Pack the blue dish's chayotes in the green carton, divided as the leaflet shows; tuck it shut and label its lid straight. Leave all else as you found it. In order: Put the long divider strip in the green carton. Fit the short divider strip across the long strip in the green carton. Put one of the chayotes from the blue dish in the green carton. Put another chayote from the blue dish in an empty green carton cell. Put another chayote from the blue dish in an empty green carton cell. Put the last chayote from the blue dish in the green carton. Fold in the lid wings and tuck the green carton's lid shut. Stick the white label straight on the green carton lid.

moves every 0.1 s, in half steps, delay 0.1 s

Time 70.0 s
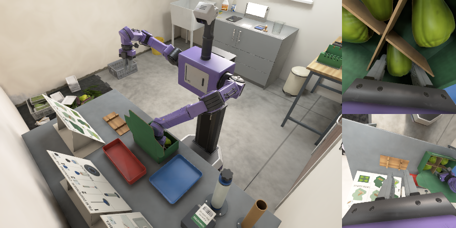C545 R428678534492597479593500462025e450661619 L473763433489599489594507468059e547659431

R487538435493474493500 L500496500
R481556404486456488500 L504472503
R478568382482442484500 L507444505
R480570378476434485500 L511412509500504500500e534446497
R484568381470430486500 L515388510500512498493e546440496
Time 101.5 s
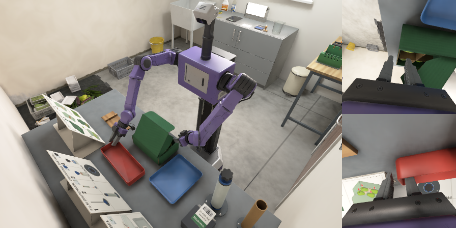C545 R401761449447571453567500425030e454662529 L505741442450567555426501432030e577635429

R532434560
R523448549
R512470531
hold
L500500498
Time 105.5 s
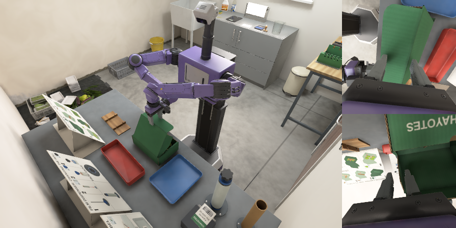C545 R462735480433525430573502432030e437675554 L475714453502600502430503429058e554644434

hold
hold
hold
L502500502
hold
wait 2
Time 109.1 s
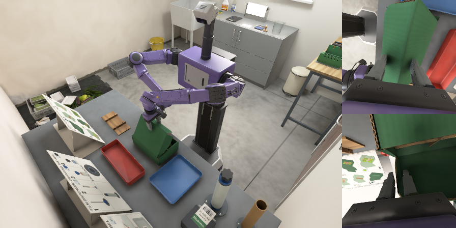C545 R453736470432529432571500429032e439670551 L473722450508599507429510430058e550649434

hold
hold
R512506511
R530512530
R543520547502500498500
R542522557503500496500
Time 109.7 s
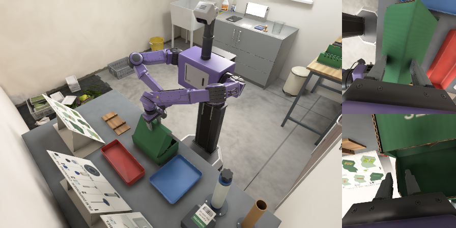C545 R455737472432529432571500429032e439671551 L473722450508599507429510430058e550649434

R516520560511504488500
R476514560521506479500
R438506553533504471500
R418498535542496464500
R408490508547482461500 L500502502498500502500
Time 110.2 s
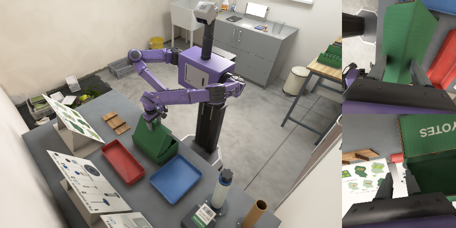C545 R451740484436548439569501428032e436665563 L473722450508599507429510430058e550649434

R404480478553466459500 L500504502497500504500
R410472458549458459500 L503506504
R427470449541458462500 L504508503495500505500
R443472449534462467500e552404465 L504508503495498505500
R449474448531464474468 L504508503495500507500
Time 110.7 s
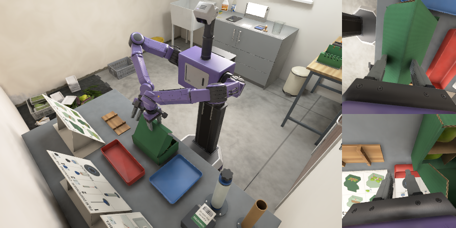C545 R435738480463577449583504445032e440648575 L474723451505600505429507430058e551649433

R449476436532462480500e522474439 L507510505493500507500
R451480422536454483500e492534437 L509512507491500509500
R462490408542444484500e477576418 L509516509489500510500
R476502398548436483500e486596383 L510518511485500512500e517492494
R498510393540428485500 L512522513484500516500e517490494
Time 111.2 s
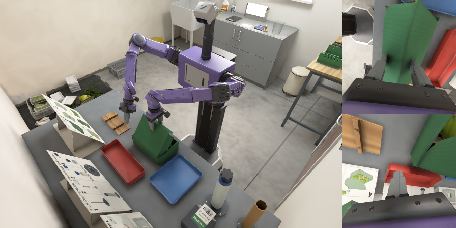C545 R425734466485592464596504471000e443645563 L475725452500600499429499429058e553647433

R520518396525422489500 L514524514484500518500
R540526404507418491500 L514524512484500518500
R553532414495414495500 L514524514482500517500
R564538421489412495500 L512524513482500517500
R570542422485412496500 L512524513484500514500
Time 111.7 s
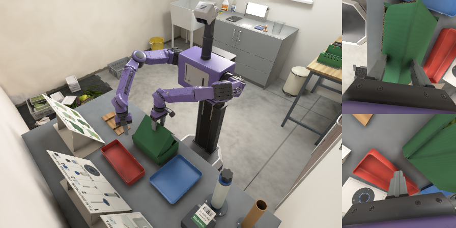C545 R432739446510596475595498530000e446666538 L478730455487598486431481430058e556644432

R571548426485420496500 L509522509488500514500
R570558432487432496500 L509520507489500512500
R564564447490448497500 L507516507491500509500
R557568462494468499500 L507514505491500507500
R548556483496482501500 L504512503493500507500
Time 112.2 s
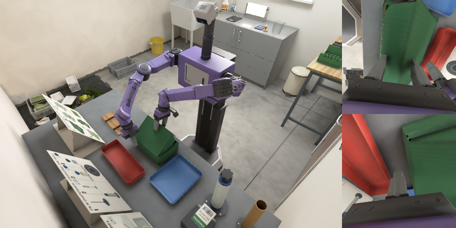C545 R444749434523594476574499567000e453678527 L479733457479596479433471432058e556642434

R539536503e493514507 L502514502495500505500
R528518514 L500518500495500505500
L500524498495500505500
R507502507 L497528496495502505500
L497530496496502503500
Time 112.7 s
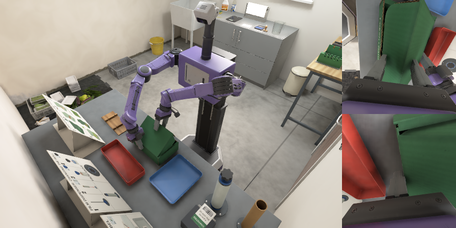C545 R451755434524594476570500571000e454682527 L479734457474593474435463434060e556640435

L497532496496500501500
R500502500 L502534500496500501500
L504538503494500503500
L507542505495500505500e482514502
L509546505496500503500
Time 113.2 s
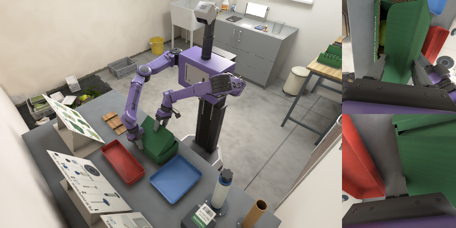C545 R451755434524594476570500571000e453681527 L478736456467589467438454437062e554639437

L509548507
L509548507
hold
hold
hold
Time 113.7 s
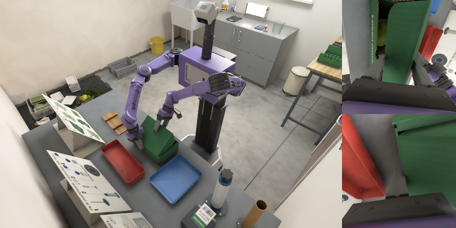C545 R451755435524594476570501571000e453681527 L478736456462584462441446440066e552638439

L509534505516500482500
L509520505521500477500
L506502503532500467500
R498502498 L504484499539500460500
R484496488 L500472498539500460500
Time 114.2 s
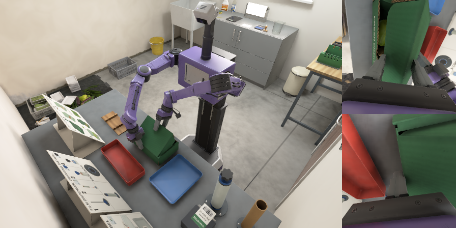C545 R451755434524594476570500571000e453681527 L478735456469589468437455437062e554639438

R469486482500502500500 L497466496536502465500
R455462492500504500500 L493468495527500476500
R447440513500512502500 L493474495520500483500e500518486
R440432536504532501500 L491480493514500486500e497518490
R434438553508554503500 L489478491514500486500
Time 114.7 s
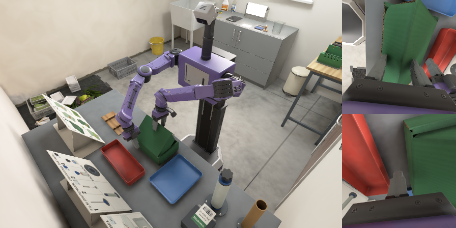C545 R443747435522594475575500567000e453678528 L478730455488598487430482430058e556643433

R432448564510570503500 L487476490516500484500
R443462556510564503500 L488478489516500486500
R463478537506544501500 L491486491511500490500
hold
R495498507
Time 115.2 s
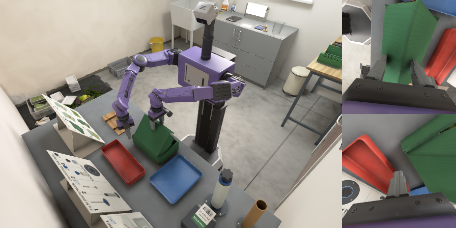C545 R433740444512596473593499537000e446668537 L476726454496600496429494429058e555645433

hold
hold
hold
R484492516502518502500 L497498496502500498500
R468482535506540501500 L493496495504500497500
R455474558508562503500 L491492491505500495500
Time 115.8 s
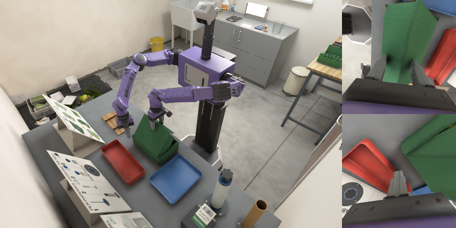C545 R432739445510596473595499531000e446667538 L476726453497600497429495429058e554645433

R456474577508574503500 L491490491509500493500
R466476595495580505500e484414593 L488486487511500488500
R485482611477580507500e488402623 L486484488512500486500
R512490617463576511500e507388626 L486484488512500486500
R537500614457572512500 L487484490513500488500
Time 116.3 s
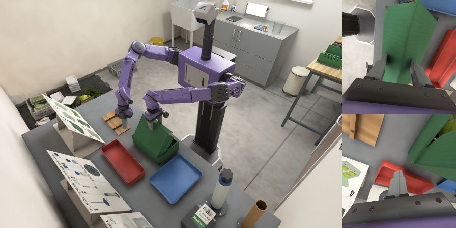C545 R425735461492595469598503482000e443652552 L474723451504600503429505429058e552647433

R557506595461560509500 L491488493509500493500
R563512576471546508500e588390492 L495492493507500495500
R563516560479536509500e556436495 L497496492
R559518551483532510500e504490518 L497498492504500497500
R565520546480536515500e462534531
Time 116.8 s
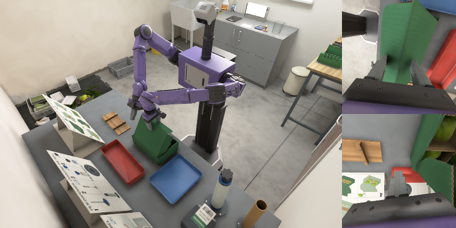C545 R436736479469584456584503446000e455630562 L473721450509599510430513430058e549649434

R581520548472546520500e456550504 L494500499500500498500
R600518541467550525534e474550453
R621512516465542525500
R631508485469528522500
R633506450476510517500
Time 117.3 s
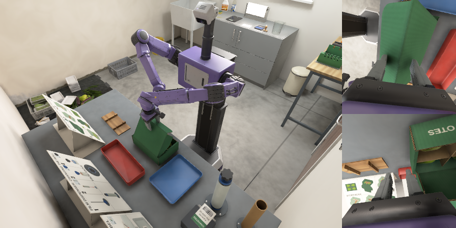C545 R452740486446571454566502425034e450637558 L472720450510599510430514430058e548650435

R629506426483496512500
R625504411489488510500
R621502407493486507500 L500502498
R608502415493486507500e567532414
R589502430495488505500
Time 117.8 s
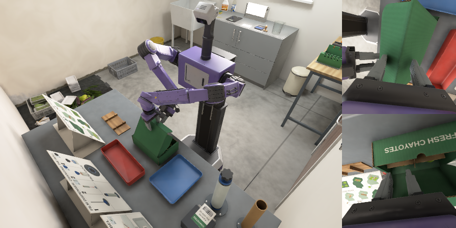C545 R477740471442561446568500427034e462642532 L472720450510599510430514430058e548650435

R557500456
R529500476
hold
hold
hold
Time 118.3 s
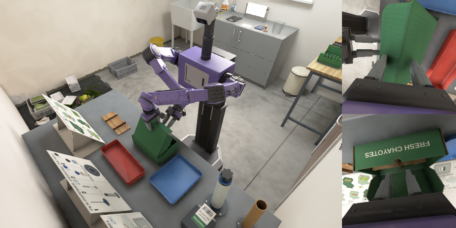C545 R486740464443559443571500430034e469645524 L472721450510599510430514430058e548650435

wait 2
R486512486498500502500
R472524471497500504500
R460536459495500505500
R458540455495500505500e480554487
R460540457e467562494
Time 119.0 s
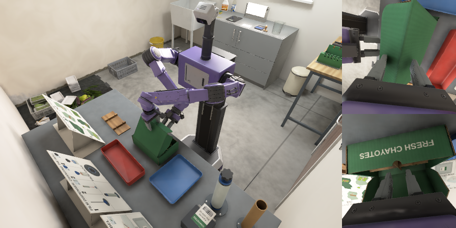C545 R482744460442557442571500430034e469648522 L472721450510599510430514430058e548650435

R462536461496500503500e469558496
R467532466e479544497
R470528470e489532495
R474524475e492524497
R477520479
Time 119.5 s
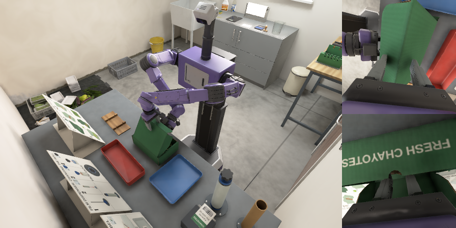C545 R475751452441555441571500429034e464659521 L472721450510599510430514430058e548650435

R486512484
hold
R497502496
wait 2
R500500500500500500466
hold
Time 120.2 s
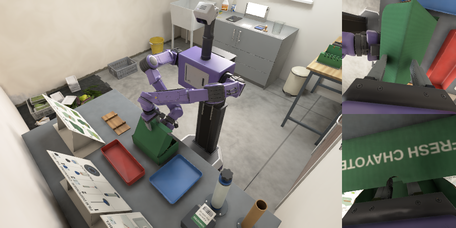C545 R473753450441555441571500430034e464660520 L472721450510599510430514430058e548650435

hold
hold
hold
hold
hold
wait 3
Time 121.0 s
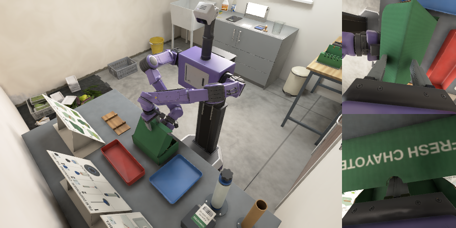C545 R473753450441555440571500430002e464660520 L472721450510599510430514430058e548650435

R500502500500500500524
hold
hold
hold
R507492507
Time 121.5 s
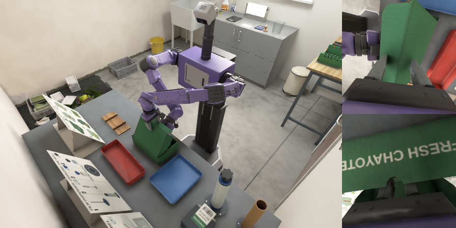C545 R473753450441555440571500430026e464660520 L472721450510599510430514430058e548650435

R521480521
R537464537502500500500
R552452554504500497500
R559446561505500495500
R559444563505500495500e505450520
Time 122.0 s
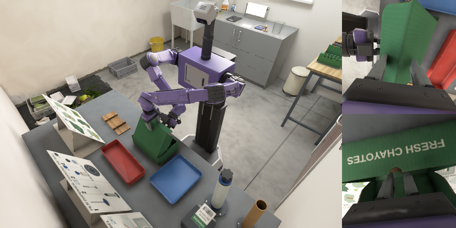C545 R479747456442556441571500430026e465656521 L472721450510599510430514430058e548650435

R547454552505500495500
R531472534
R514486516
hold
hold
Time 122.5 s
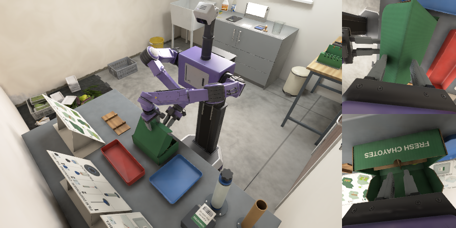C545 R486740464443559442571500430026e466649524 L472721450510599510430514430058e548650435

hold
R471500522502504498500
R440500546503508496500
R403500575505512493500e436478577
R383500590507514493500e423476601
R372500598509516491500e419478622
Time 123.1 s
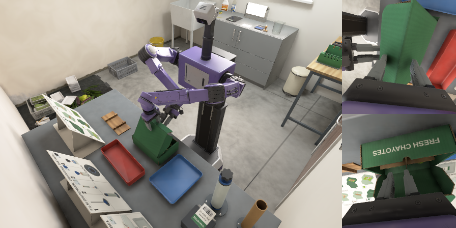C545 R479740469443560445569500428026e461647530 L472721450510599510430514430058e548650435

R367500594511514490474
R366496570516502486500
R366490540522486483500
R373484501527468478500
R383480469531456474500e502462593
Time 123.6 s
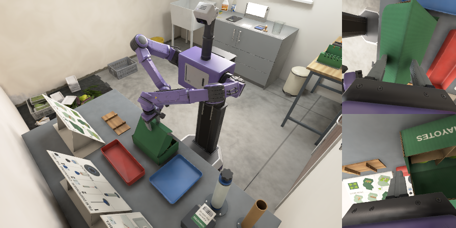C545 R451740486447571454567502426000e446641563 L472721450510599510430514430058e548650435

R399476451529450474500e523454537 L500502500
R415474441525452476500e529458494 L502504498498500502500
R427474435522454481500e519480475 L502506498497500504500
R434476428522454483500e488524473 L504508499495500507500
R440482413528446484500e462572461 L506510503491500507500
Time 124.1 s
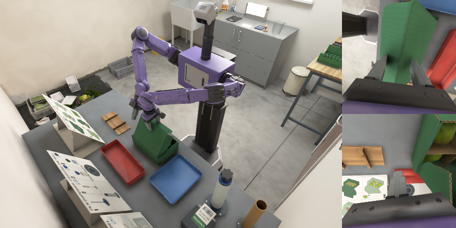C545 R434737478471586457585502447000e449635566 L472721450509599509430513430058e549649435

R450490400536436485500e457602435 L509514507489500510500
R471502391540430485500 L509520509486500514500
R495510388537424487500 L514524512484500516500
R520518392521420489500 L516526514481500521500
R537524402505416493500 L519528518481500521500
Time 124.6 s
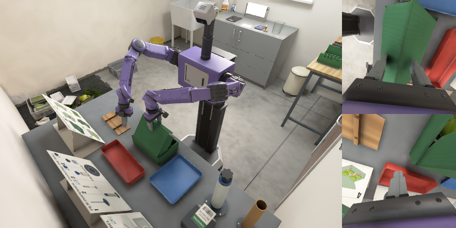C545 R424735460494596472599502485000e443652552 L474724451502600502430503429058e552647433

R553532414493416495500 L517530518479500521500
R562536421487414496500 L515532518479500521500
R569540424485414496500 L512532515479500521500e511482505
R571544426485418496500 L512530513480500519500
R568556432488432498500 L512526511484500516500
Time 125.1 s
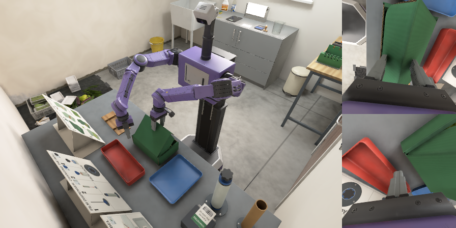C545 R434741442514596475591498542000e448669535 L477729454488598487431482430058e556642434

R565564443492448497500 L509522509486500514500
R557566462494468499500 L507520507489502512500
R550558479496482501500 L505516505491502509500
R540540499 L502516502493500507500
R532522512e478502519 L500516500493500505500
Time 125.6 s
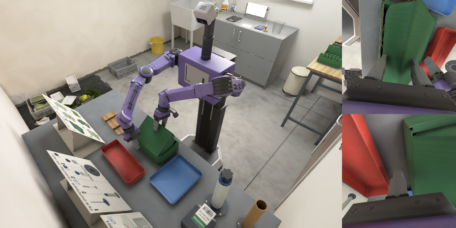C545 R446752432524594476571499570000e457681524 L479733456478595478433469433058e556640436

R520508513e478492519 L497518496493500505500
Re486494514 L495520495493500507500
L495520493495500507500
L495518493495500505500
L497516494493500505500
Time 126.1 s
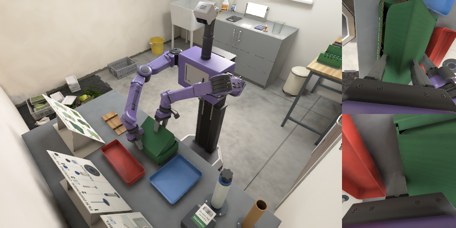C545 R450755434524594476571500571000e454681526 L479736456474593474435463434058e554639437

L498518498491500507500
L500522500489500510500
L502524502489500512500
L502522500
L500518500
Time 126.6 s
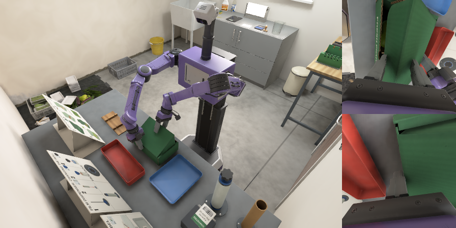C545 R450755434524594476571500571000e454681526 L478740456469590469437456436059e552639439

L500512500498500500500
hold
hold
hold
hold
